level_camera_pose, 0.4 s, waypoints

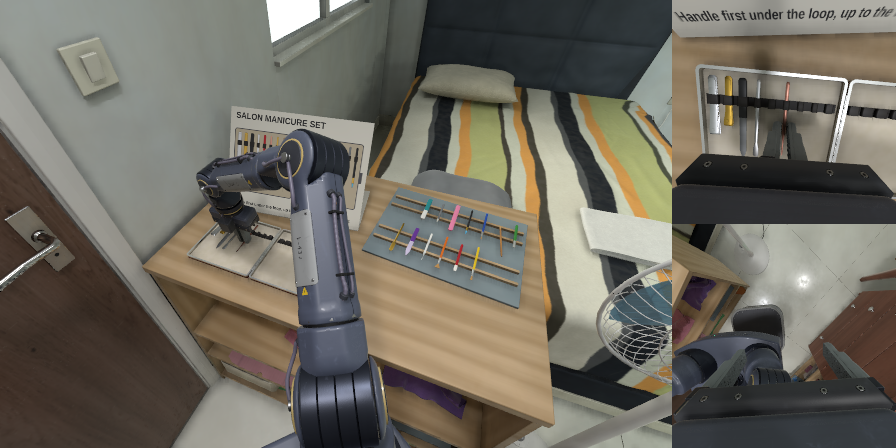R 350 337 -218, 0 100 0, 39 0 -92, 110. L -254 639 600, 4 99 11, 93 0 -37, 8. Base. Head 67 44. Camera 659, 0 70 71, 100 0 0
R587584196500600500539500408110 L436660400504599511593500463008 B500500500 E500500

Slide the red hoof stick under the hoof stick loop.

L439656399504599511593500463009
